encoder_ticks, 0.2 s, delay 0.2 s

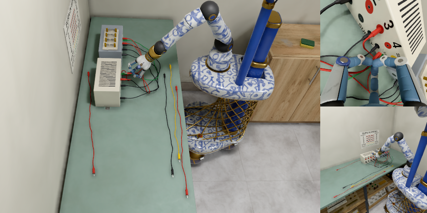R joints -45 29 -27 118 -18 -1 98, 585 171 96, 62 6 -78, 47 -82 31, 1, tips 0 -11 133, 5 2 130, -7 7 132. Torso joints 487. Base. Camera 438 1528 1397, -2 -65 -76, -100 -6 7
1536,2374,1746,3389,1849,2037,3157,1,0,-11,133,5,2,130,-7,7,132,487,0,0,2048

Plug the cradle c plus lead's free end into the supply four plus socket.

1549,2384,1756,3379,1848,2032,3154,0,0,-5,129,2,1,129,-2,1,128,487,0,0,2048
